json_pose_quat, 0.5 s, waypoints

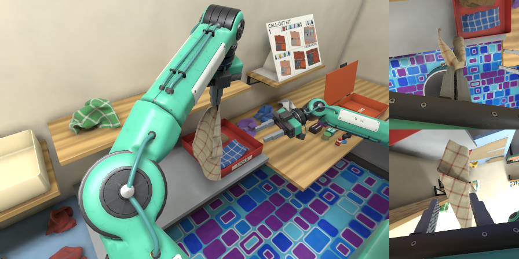R 539 -278 1108, 32 89 -33, -94 34 0, 50. L 582 -75 1300, 18 -14 -97, -31 -95 7, 2. Base. Camera 183 281 1605, 64 -46 -61, -58 -81 -1
{"right": {"position": [0.539, -0.278, 1.108], "rotation": [0.474, -0.468, 0.669, 0.330], "gripper": 0.050}, "left": {"position": [0.582, -0.075, 1.300], "rotation": [0.053, 0.982, -0.151, 0.102], "gripper": 0.002}, "base": [0.000, 0.000, 0.000]}

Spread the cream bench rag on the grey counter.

{"right": {"position": [0.537, -0.281, 1.107], "rotation": [0.481, -0.440, 0.698, 0.298]}, "left": {"position": [0.589, -0.084, 1.298], "rotation": [0.067, 0.993, 0.001, 0.094], "gripper": 0.003}}
